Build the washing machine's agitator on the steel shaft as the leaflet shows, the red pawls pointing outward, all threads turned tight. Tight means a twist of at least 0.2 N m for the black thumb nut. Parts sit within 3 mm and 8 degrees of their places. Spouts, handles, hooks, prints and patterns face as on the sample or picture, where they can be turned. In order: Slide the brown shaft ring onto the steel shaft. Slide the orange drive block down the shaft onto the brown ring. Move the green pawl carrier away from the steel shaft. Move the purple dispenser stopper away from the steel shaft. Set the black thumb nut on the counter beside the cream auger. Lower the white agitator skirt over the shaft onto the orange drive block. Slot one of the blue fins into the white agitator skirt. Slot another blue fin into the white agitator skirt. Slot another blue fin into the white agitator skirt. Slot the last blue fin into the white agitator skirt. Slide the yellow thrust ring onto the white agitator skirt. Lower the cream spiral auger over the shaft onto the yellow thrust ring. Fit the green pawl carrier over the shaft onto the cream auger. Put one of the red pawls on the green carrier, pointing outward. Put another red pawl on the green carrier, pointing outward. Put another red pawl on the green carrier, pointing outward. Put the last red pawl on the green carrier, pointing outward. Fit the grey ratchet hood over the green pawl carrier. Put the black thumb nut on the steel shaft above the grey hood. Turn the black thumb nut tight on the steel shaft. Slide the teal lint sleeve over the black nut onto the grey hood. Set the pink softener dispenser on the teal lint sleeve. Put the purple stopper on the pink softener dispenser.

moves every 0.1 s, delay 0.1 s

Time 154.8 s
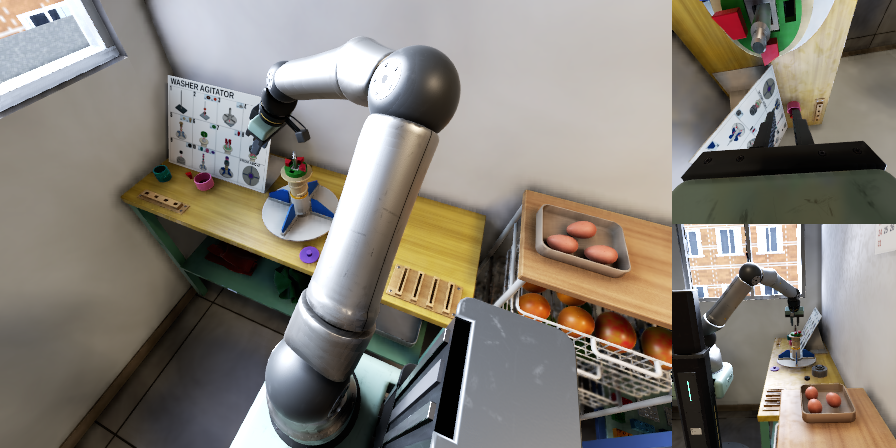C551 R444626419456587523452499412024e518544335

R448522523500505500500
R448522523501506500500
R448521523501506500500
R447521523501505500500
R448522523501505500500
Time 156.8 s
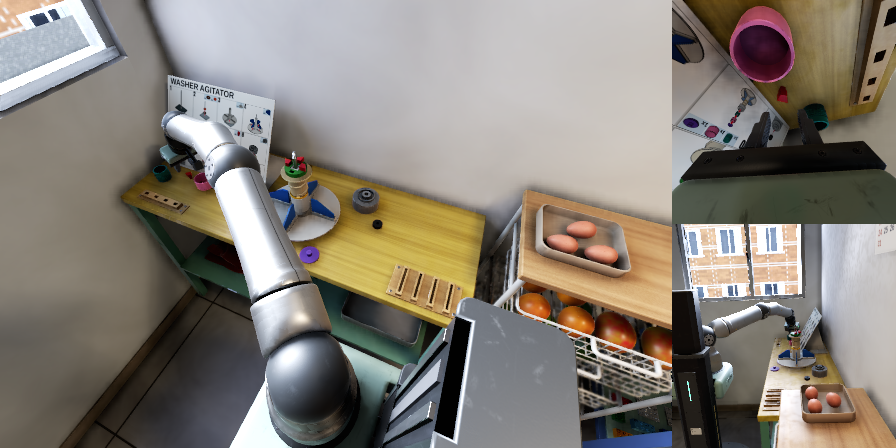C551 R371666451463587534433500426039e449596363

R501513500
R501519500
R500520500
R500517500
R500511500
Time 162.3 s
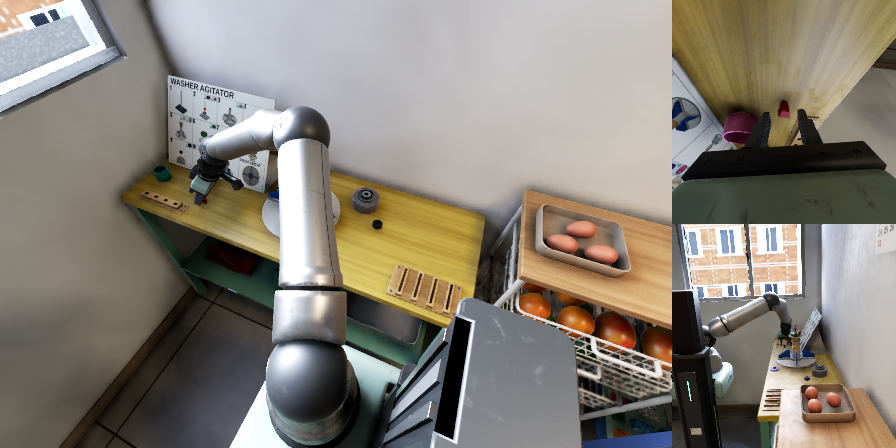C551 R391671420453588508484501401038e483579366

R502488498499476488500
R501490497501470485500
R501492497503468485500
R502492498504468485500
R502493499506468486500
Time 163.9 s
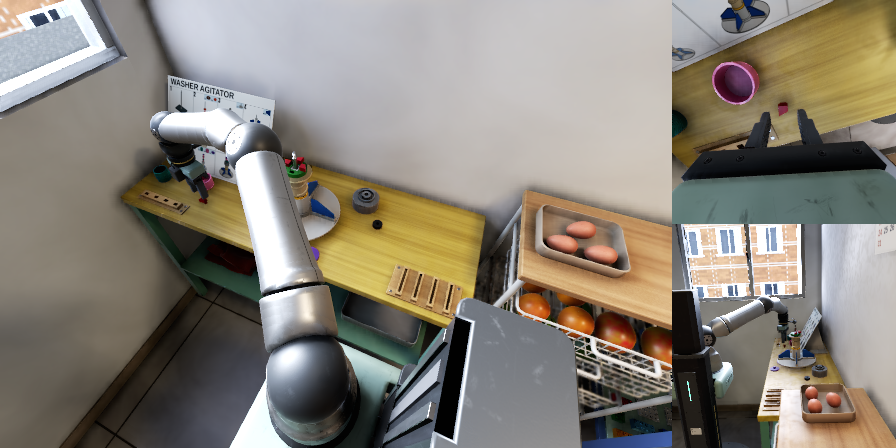C551 R393668419500600500578500437038e461586364

R499519501
R499515500
R500509500
hold
hold
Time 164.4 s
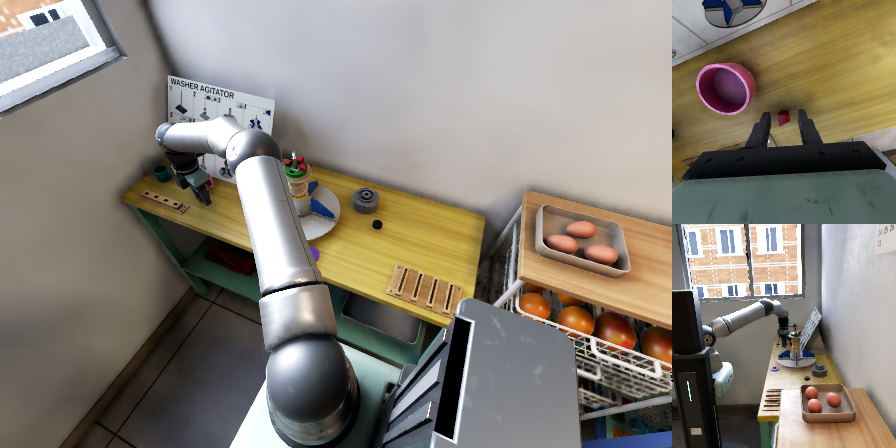C551 R393676420500600500578500437038e460590365

R500500500500500500471
hold
hold
hold
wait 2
R500491500
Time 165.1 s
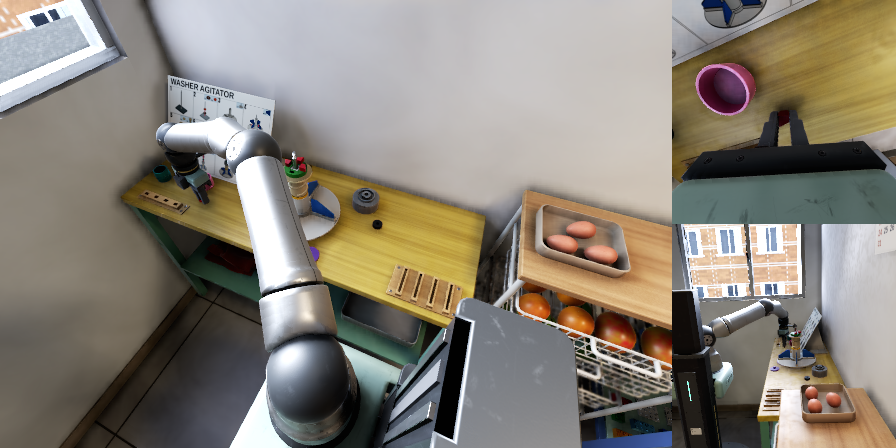C551 R393676420500600500578500437015e460590365

R502481499
R508472498
R516466496500499500500
R530464493500497500500e533468496
R541466491500496500500e544466494
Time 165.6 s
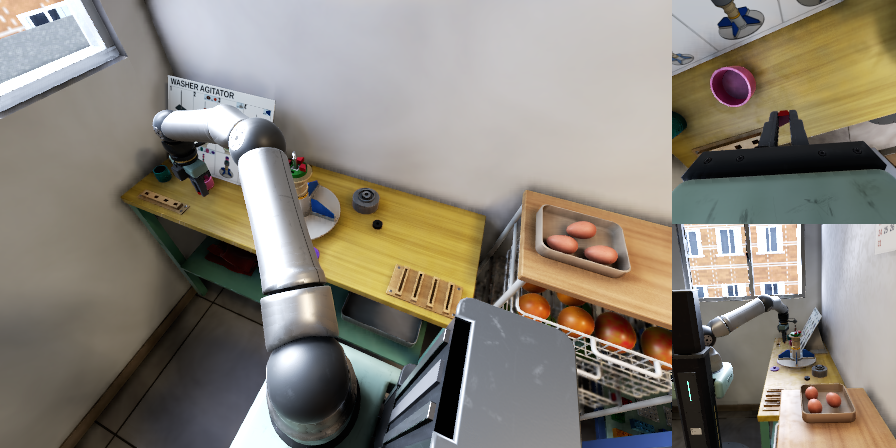C551 R397664419500600500578500438015e464582364

R547468490499495500500
R548468488499495500500
R549468489499495500500
R548469489499495500500
R548469489500496500500e539473478
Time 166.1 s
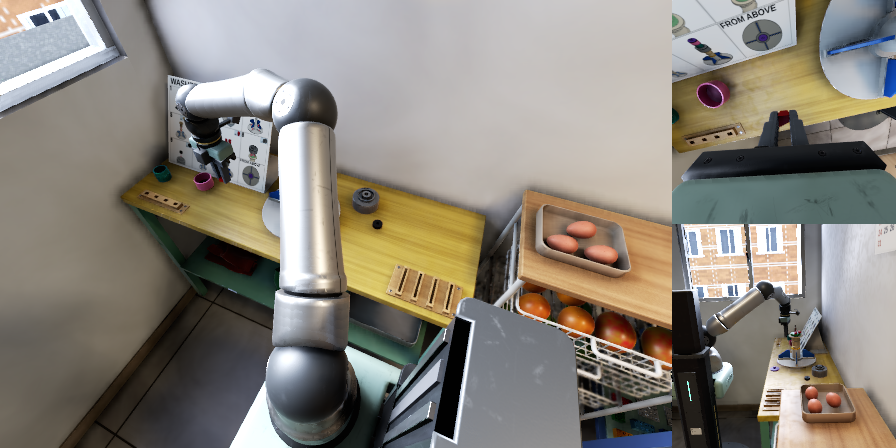C551 R424644412500600500584500446015e492559355

R548469489500496500500e538475476
R548469489499495500500e534477474
R548469489499495499500e531478472
R547469489499495499500e529480470
R545471490500496500500e526482470
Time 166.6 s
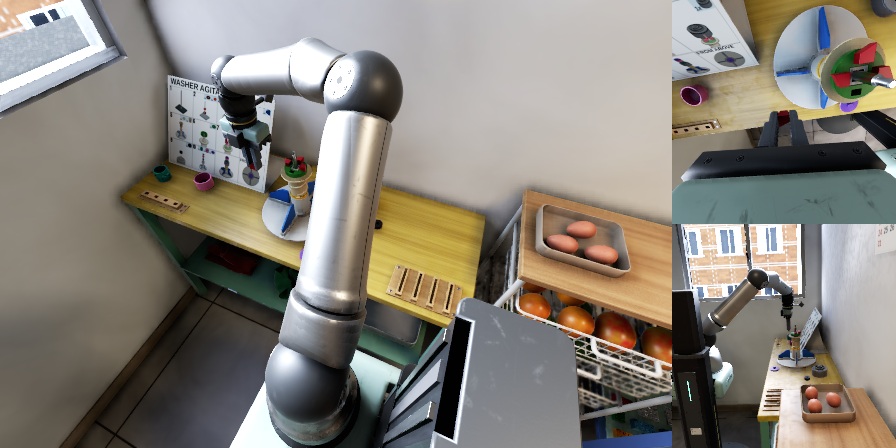C551 R450627406500600500588500453015e511546339

R540476491500497500500e522486474
R533484492499497500500
R523499495499497500500
R516511496
R508515498
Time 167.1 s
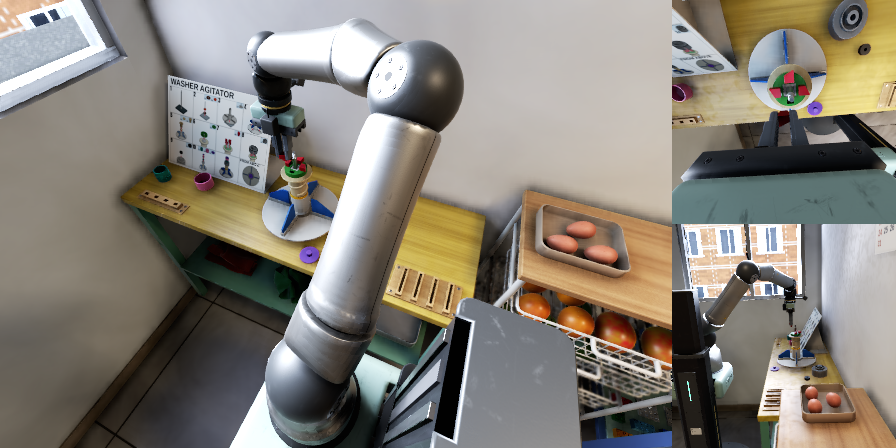C551 R468620401500600500591500459015e520542329

R503513500
R500508500
hold
R500500500
hold
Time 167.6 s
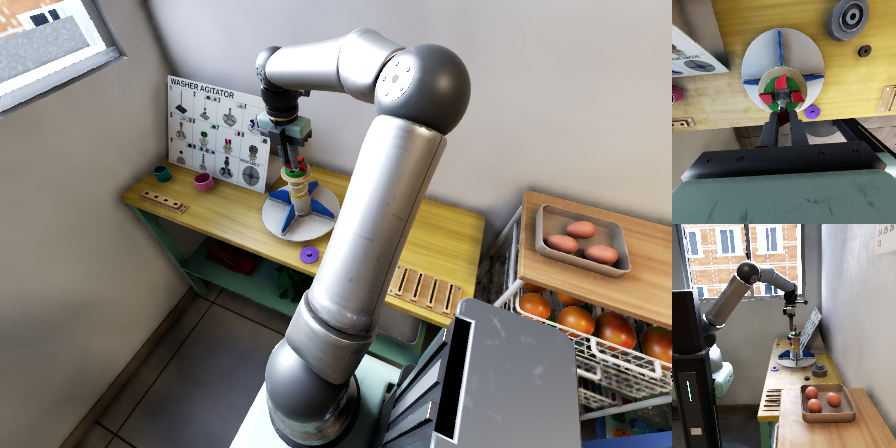C551 R470624401500600500591500459015e521542330

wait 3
R500503501
R499506501499500500500
R500507501
R500507500
R500506500
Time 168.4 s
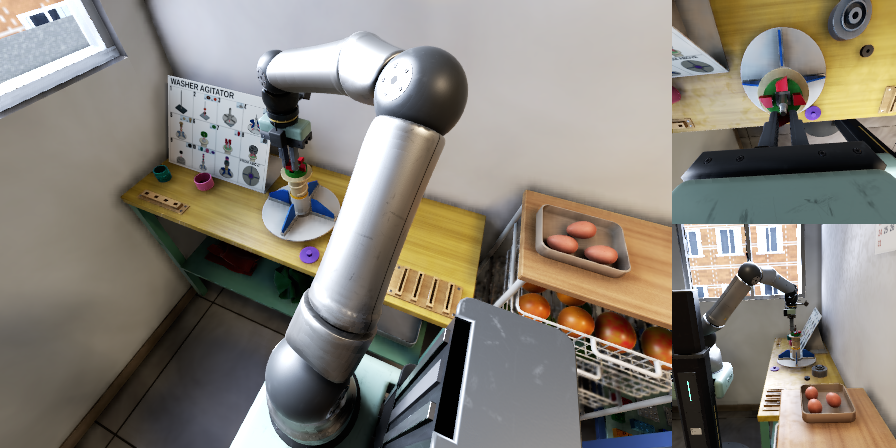C551 R470627401500600499591500459015e521543331

R500505500
hold
hold
hold
R500504500
R500507500
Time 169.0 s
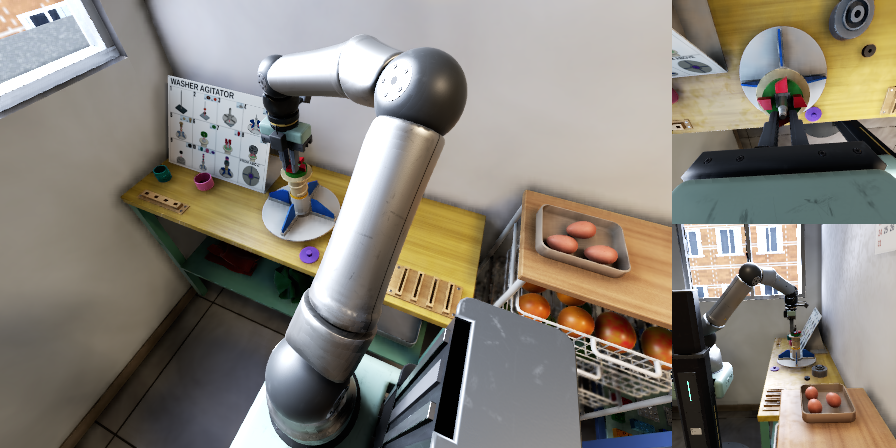C551 R470629401500600499591500459015e521544332

R500506500
hold
hold
R500501500500500500510
R500500500500500500509
hold
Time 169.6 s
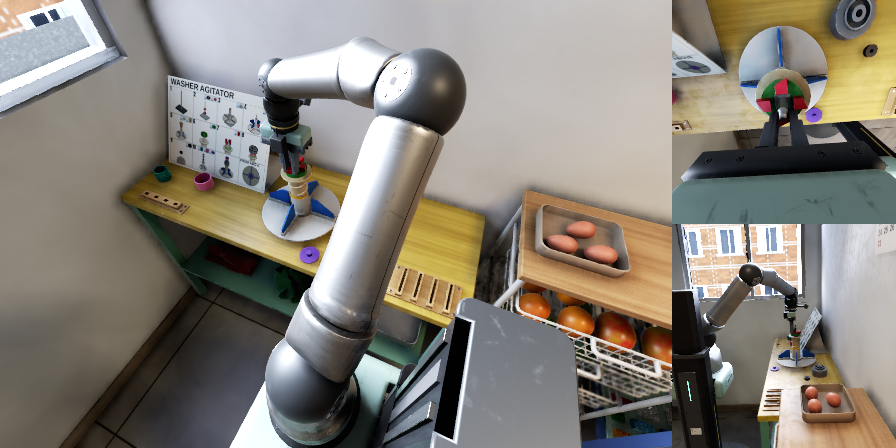C551 R470630401500600499591500459020e521544332

hold
hold
hold
R500492500
R501482500
R504471501500501500500
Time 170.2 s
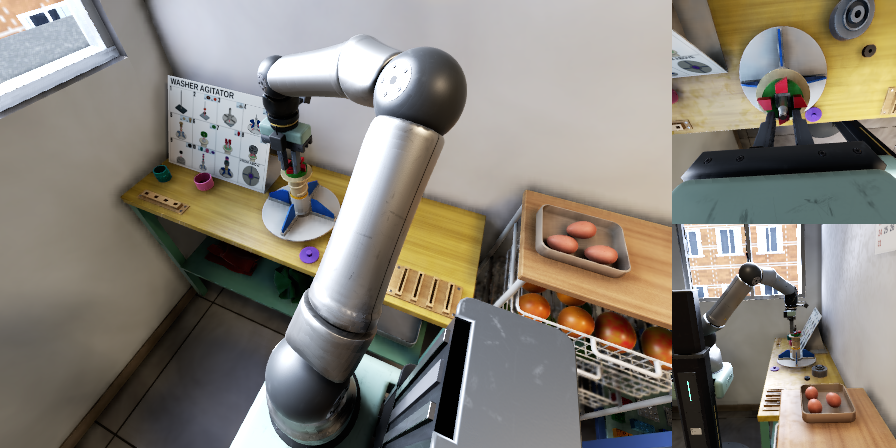C551 R470626401500600499591500459024e521543331

R508465503500503500500
R517469506500506500500e503495491
R528478508500509500500
R540493512500511500500
R547506514500511500540
